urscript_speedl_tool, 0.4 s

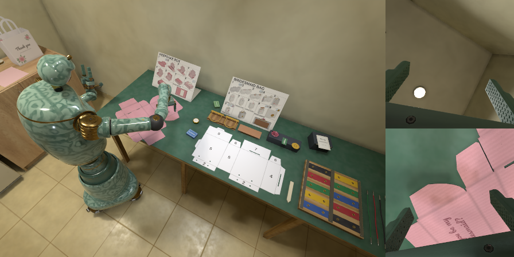R -159 1005 959, 0 100 0, -95 0 -31, 110. L -756 801 1189, 2 -92 40, -71 26 65, 110. Base. Camera 1109, 3 78 62, 100 -3 0

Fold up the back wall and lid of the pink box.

speedl(in_tool([0.000, 0.000, 0.000, 0.00, 0.00, 0.00]), a=5) # right
rq_move(0) # right
speedl(in_tool([0.256, -0.295, -0.017, 0.57, 0.83, -1.89]), a=5) # left
rq_move(0) # left
set_base([0.000, 0.000, 0.000])
